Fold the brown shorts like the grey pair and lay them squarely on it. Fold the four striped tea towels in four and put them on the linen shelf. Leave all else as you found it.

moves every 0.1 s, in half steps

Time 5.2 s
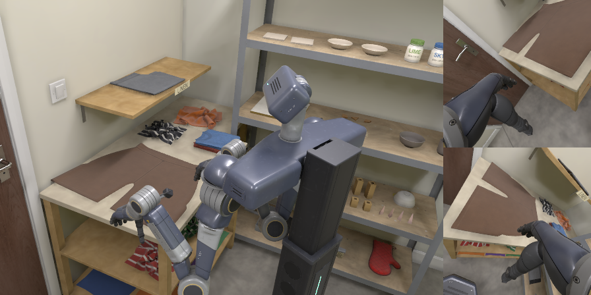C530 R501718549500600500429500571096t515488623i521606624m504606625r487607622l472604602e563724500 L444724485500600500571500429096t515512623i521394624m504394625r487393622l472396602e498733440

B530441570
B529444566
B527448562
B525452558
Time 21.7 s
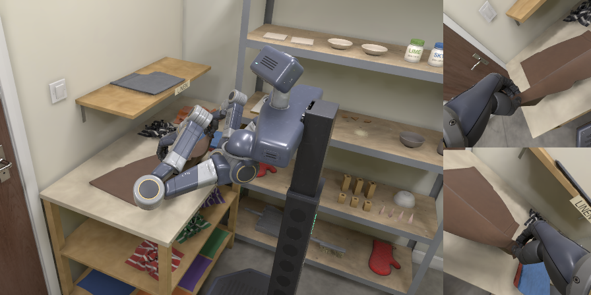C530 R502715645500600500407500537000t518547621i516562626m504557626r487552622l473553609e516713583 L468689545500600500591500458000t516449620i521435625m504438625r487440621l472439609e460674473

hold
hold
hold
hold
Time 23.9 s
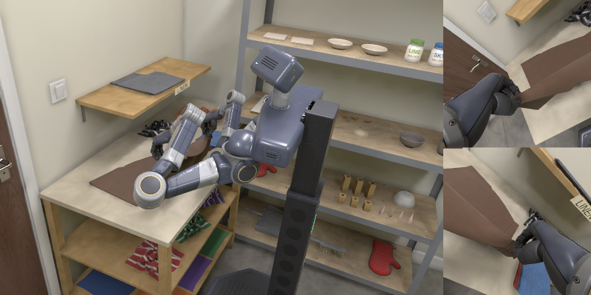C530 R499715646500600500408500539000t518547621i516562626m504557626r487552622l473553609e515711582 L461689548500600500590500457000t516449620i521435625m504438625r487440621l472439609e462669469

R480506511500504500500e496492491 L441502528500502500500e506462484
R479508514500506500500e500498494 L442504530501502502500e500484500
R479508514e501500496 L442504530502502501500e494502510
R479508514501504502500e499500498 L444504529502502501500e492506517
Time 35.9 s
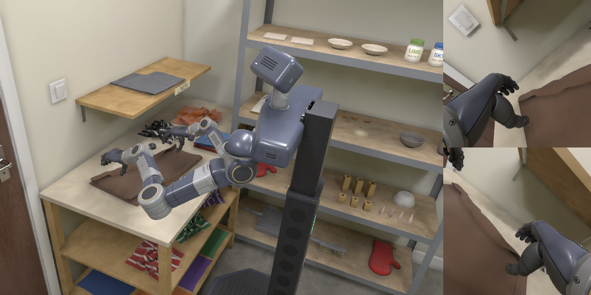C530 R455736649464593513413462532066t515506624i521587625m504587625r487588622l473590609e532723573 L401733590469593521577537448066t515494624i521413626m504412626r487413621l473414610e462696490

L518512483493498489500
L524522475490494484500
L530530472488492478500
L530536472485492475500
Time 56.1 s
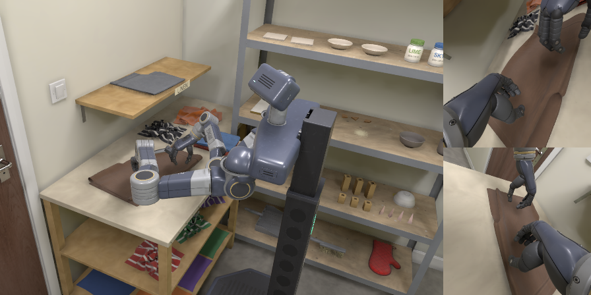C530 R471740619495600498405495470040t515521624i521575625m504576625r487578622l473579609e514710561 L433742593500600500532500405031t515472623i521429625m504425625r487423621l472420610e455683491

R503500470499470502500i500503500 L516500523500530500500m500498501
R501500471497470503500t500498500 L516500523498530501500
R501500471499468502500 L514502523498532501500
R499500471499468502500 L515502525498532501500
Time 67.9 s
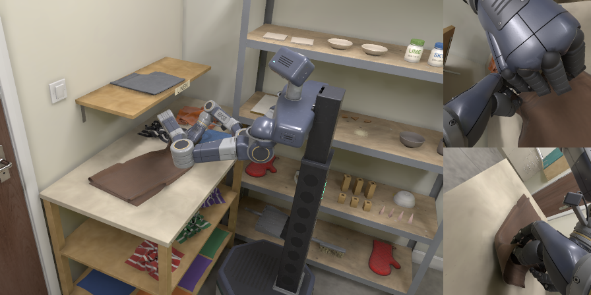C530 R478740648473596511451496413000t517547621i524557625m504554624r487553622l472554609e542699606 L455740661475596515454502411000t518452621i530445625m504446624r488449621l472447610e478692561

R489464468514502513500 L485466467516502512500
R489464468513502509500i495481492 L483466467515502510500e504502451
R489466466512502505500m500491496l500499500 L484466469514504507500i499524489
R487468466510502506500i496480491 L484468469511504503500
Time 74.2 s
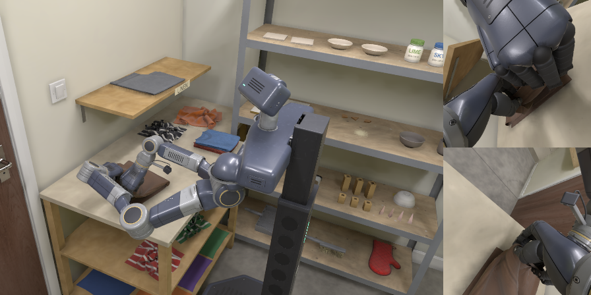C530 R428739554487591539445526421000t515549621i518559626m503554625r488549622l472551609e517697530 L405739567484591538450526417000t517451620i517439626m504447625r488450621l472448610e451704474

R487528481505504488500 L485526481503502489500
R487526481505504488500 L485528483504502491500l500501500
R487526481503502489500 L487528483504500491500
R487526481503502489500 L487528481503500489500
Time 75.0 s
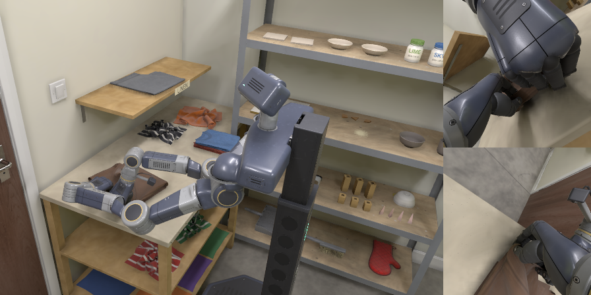C530 R423750547504589545447540425000t515549621i518559626m503554625r488549622l472551609e508697538 L399750560499591542453537420000t518451620i517439626m504447625r488450621l472449610e450707482

L502500499500500500500
R504498499
hold
hold
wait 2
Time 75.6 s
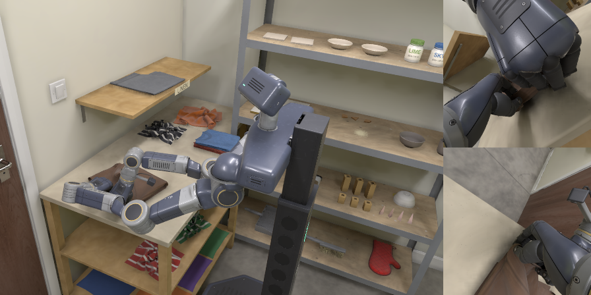C530 R423750546504589545447540425000t515549621i518559626m503554625r488549622l472551609e508697538 L399750560499591542453537420000t518451620i517439626m504447625r488450621l472449610e450707482

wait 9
R502500499t504523486i502477490m502491495r500501500 L502500499t502478487i503524490m500508495l500499500
R501500498t502511494i502486494m501498497r499506500l499505501 L501500498t500491495i503516494m500501498r499494501l500494500
R501500496t501490502i503500498m501508500r500510500l499511500 L499500498t498511502i504501498m500492500r499486501l499489500
R501500496t500478504i503508499m500513500r500513500l500515500 L499502496t498523504i503493499m500489500r500482501l500483500
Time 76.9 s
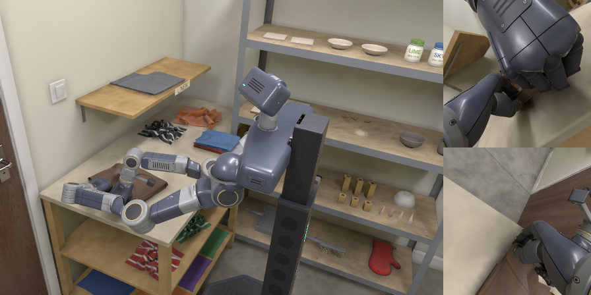C530 R422750546504589545448540425000t516546621i520560625m504557624r487557622l471558610e508697538 L398751559499591542453537420000t518454620i520439626m504443624r487441622l472441610e450707483

R499500496t499475504i502509499m500513501r501509499l500511500 Lt496526505i502492499m500485501r501487500
R499500498t499481503r500509500l500508500 L503500497t498520503r501493499
Rt499493500i500503500m500503500l501505500 L501500498t499507501i501497500m500495501r500498499l501496499
Rt500499500 Lt500501500
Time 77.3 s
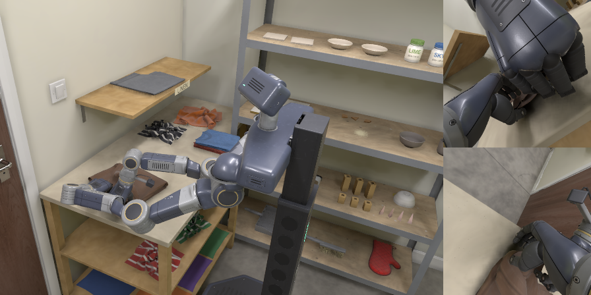C530 R422750545504589545447540425028t515525624i521568625m504568625r487567622l472569610e507697539 L398751559499591542453537420031t515477625i521431625m504431625r488431622l472430609e450707483

R502500501t500502500m500499500 Lt500498500
L504498501
Le498492501
hold
hold
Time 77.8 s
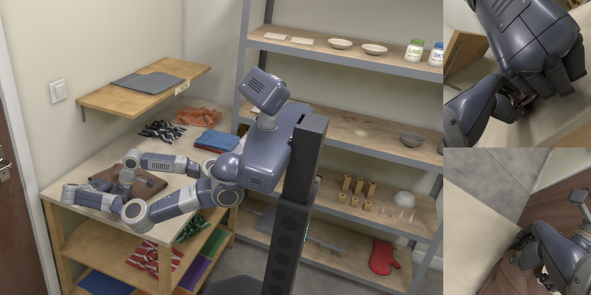C530 R422751545504589545447540425026t515526625i521568625m504567625r487567622l473570610e507697539 L398751559499591542453537420029t515475625i521431625m504431626r487431622l473429609e450706483

hold
hold
R503498503 L505498503
R505498505
L505498503
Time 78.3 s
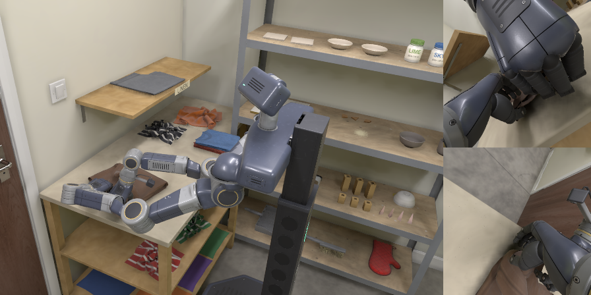C530 R422751545504589545447540425026t515527625i521568625m504567625r487567622l473570610e508697539 L398751559499591542453537420029t515475625i521431625m504431626r487431622l473429609e450706483

hold
hold
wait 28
R499492490t500492500i500507501m500508500r500508500l500508500 L495496483499498502500t500507500i500493500m500493500r500492500l500492500
R498484478t500488500i500512501m500512500r500511500l500512500 L489494466497496503500t500511500i500489500m500489500r500489500
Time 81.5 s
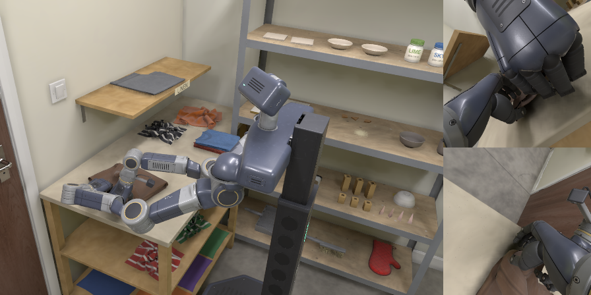C530 R422750545504589545447540425028t515526625i521569625m504568625r487569622l473571610e507697539 L398751558498591542453536419031t515476625i521430625m504430626r487430622l473428609e450706482

R507472478496504501500r500511500 L487488460494492500500t500510500l500492500
R517460487488510503500e513482480 L488480462493488498500i500495500l500495500
R532448504483514505500e527480468 L494466470493482498500
R542444520479518508500 L503454481493476496500
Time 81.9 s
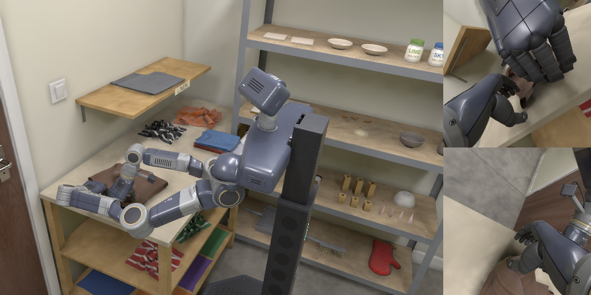C530 R425742542504593538442533426049t515515625i521579626m504579625r487579622l473582610e511693534 L394747549495593537462533414050t515486625i521421625m504420626r487421622l472419609e451705474

R547452531477520508500 L508454490494476493500
R545462538479520508500t500499500 L509462494497478495500e509490463
R540474541487520505500 L508472498497482495500e507488471
R536480542493520504500 L508478498499484496500
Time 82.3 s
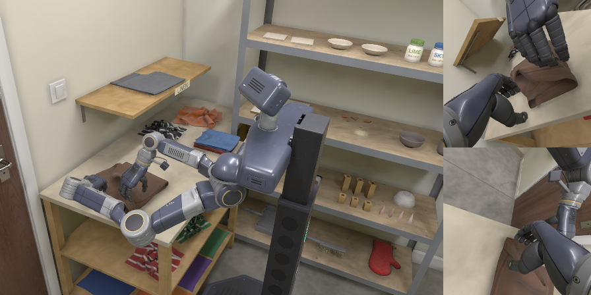C530 R434734548503597523429518432050t515514625i521579626m504579625r487580622l473582610e518692528 L395739547493594533478531407050t515486625i521421625m504420626r487420622l472418609e453703465

R536484542493520504500 L508480498499486496500
R535486547493520504500e512496491 L510482499499486496500
R536486551493520504500e512496491 L510482499499486496500
R537486554495520505500e509496494 L510482499499486496500
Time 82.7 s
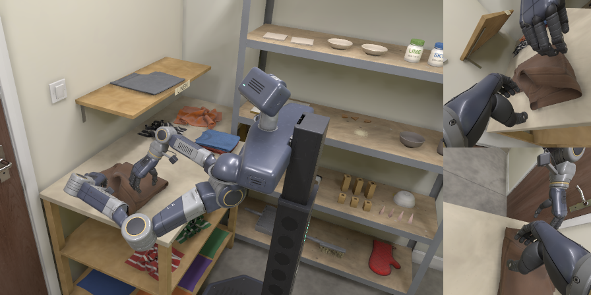C530 R442730558502599517419512443050t515514625i521579626m504579625r487580622l473582610e521692525 L397735547493595531490531405050t515486625i521421625m504420626r487420622l472418609e455702460

R539488556495520505500 L511482501499486496500
R540488558493520506500 L511484501499486496500
R539488562493520504500 L511486503499486496500
R538490567493520504500e487492505 L511486503497486497500
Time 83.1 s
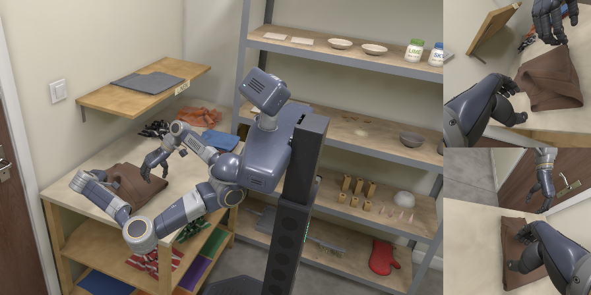C530 R450728571500599512411506456050t515514625i521579626m504579625r487580622l473582610e522692525 L399732547492595530501530405050t515486625i521421625m504420626r487420622l472418609e457701456

R539492568493520506500 L511486503497486497500
R539492570493520506500 L514488505499488498500
R541492576495520503500 L514490507499488498500e505488486
R541494578493520504500 L515490509499486496500
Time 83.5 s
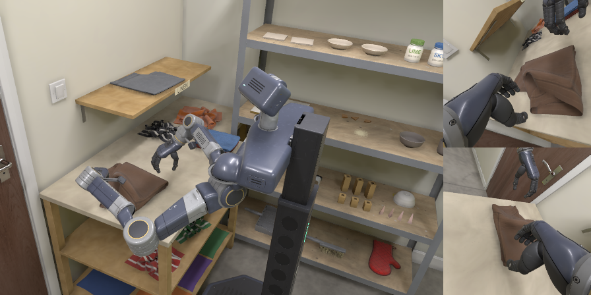C530 R458726586497600507405500470050t515514625i521579626m504579625r487580622l473582610e517690528 L401730548492596528511529405050t515486625i521421625m504420626r487420622l472418609e458699453

R542494582493520506500e454488537 L515492510499486496500
R541496586493520506500e449486540 L515494510499486496500
R540496589493520506500e442486555 L516494512499486496500
R539496587493520506500e442490563 L516494514499486496500
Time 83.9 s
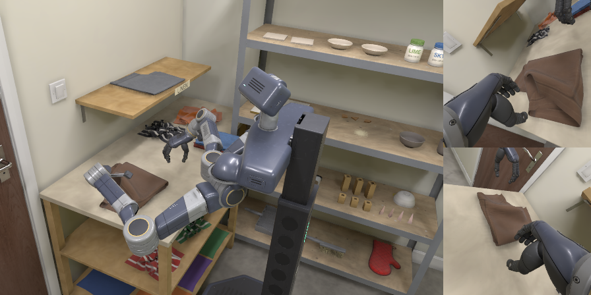C530 R467726605493600502401494485050t515514625i521579626m504579625r487580622l473582610e506688538 L404729550492596526523527407050t515486625i521421625m504420626r487420622l472418609e458696451

R534498574495516503500e451492558 L516496512499490498500
R524500554497510503500e465494546 L513498509499492498500
R514498529498506501500 L507498504
R506498509500502500500
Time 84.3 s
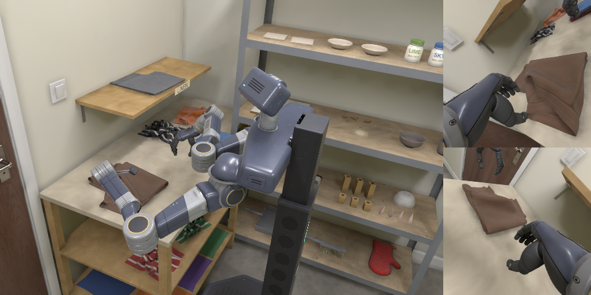C530 R472725617491600499401491494050t515514625i521579626m504579625r487580622l473582610e498686548 L406728552492596525529526408050t515486625i521421625m504420626r487420622l472418609e458694450

hold
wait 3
R502500501
hold
R502500501
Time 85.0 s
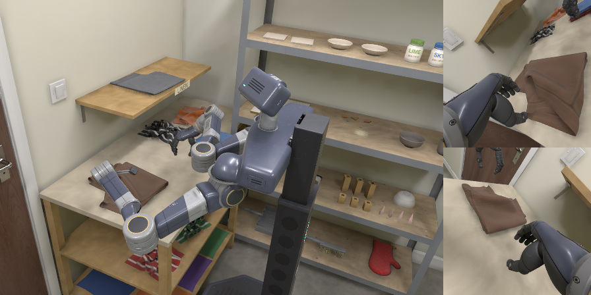C530 R472725617491600500401491494050t515514625i521579626m504579625r487580622l473582610e498686548 L406728552492596525529526408050t515486625i521421625m504420626r487420622l472418609e458694450

hold
hold
L504498507498494501500t500496499i500501500m500501499r500504500l500504500
R502500499 L506500517498486499500t501487498i500506500m500504499
L510502524495478497500t500496500i500501500m500501500r500503500
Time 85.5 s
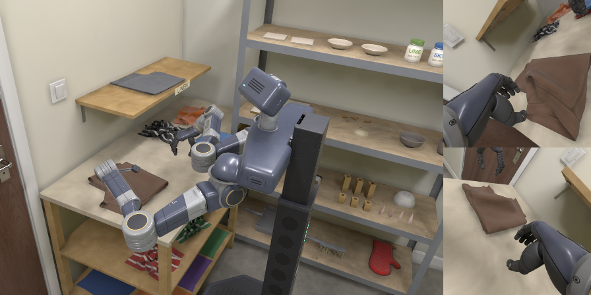C530 R472726616491600500401491494050t515514625i521579626m504579625r487580622l473582610e498686548 L406729554491597523536525410041t515479623i521424625m504422625r487424622l472422609e458692451

R502500501 L512504530495474497500t501488499i500506500m500504500e483454515
L513506534496472499500t499504501i500501500m500502500e481454522
L512510532495470497500i500501500e479460530
L512512532495470497500e480472532
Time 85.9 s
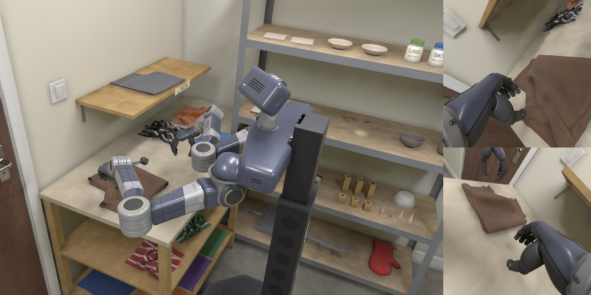C530 R472726617491600500401491494050t515514625i521579626m504579625r487580622l473582610e498686548 L408731560489598517555520419040t515480624i521425625m504425625r487424622l472422609e454682455

L512512532495470497500t500503500e480486540
L512514532495470495500e479498545
L513516534495472495500e478502551
L514524536494472493500e478510559
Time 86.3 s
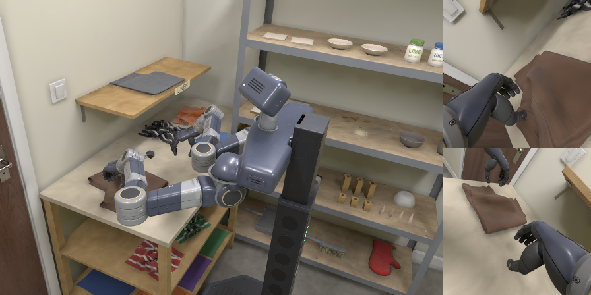C530 R472726617491600500401491494050t515514625i521579626m504579625r487580622l473582610e498686548 L411735567489599510572515432042t515481624i521425625m504425625r487424622l472422609e449680465

L514526536494472491500e480512565
L511532528494474491500e484510558
L509536518494478493500
L504540509497486497500
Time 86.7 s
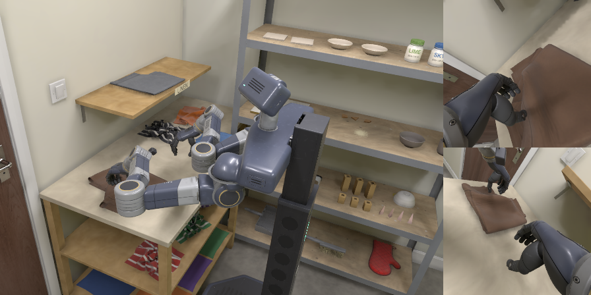C530 R472726617491600500401491494050t515514625i521579626m504579625r487580622l473582610e498686548 L413743572494600505584508446042t515481624i521425625m504425625r487424622l472422609e446683476

L503542503
L504538499
L502528499
L502516499
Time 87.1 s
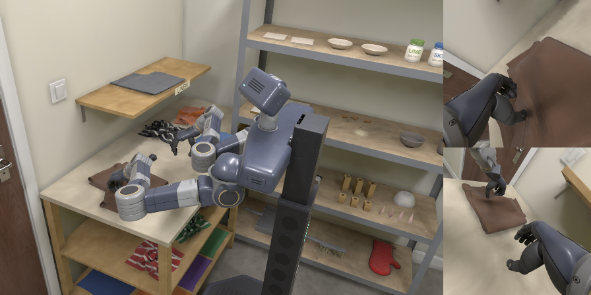C530 R472726617491600500401491494050t515514625i521579626m504579625r487580622l473582610e498686548 L413750572494600504584507447042t515481624i521425625m504425625r487424622l472422609e446688478

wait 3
Lt500501500
hold
L500498500
hold
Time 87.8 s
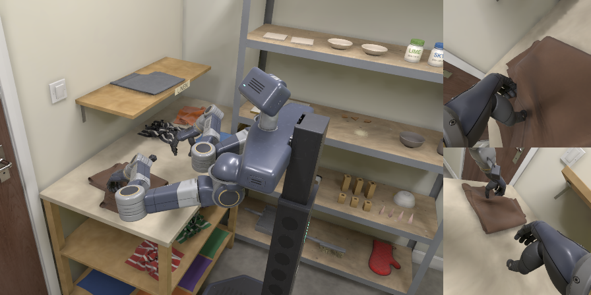C530 R472726617491600500401491494050t515514625i521579626m504579625r487580622l473582610e498686548 L412750572494600504584508447042t515482624i521425625m504425625r487424622l472422609e446689478

hold
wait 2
L506498498t500496500i500505500m500504500r500505500l500506500
L509498496t500495500
L509498496m500504500r500505500l500506500
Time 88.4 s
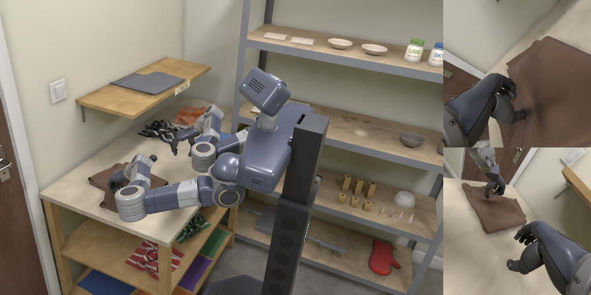C530 R472726617491600500401491494050t515514625i521579626m504579625r487580622l473582610e498686548 L413750572494600504584508447035t515478624i521429625m504428625r487428622l472427609e446689477

L509498496t500496500i500505500m500504500r500505500l500505500e499492498
L508498498t500497500i500505500m500504500r500505500l500505500e499490502
Lt500497500m500504500r500505500l500505500e499498504
Lt500497500i500505500m500504500r500505500l500505500
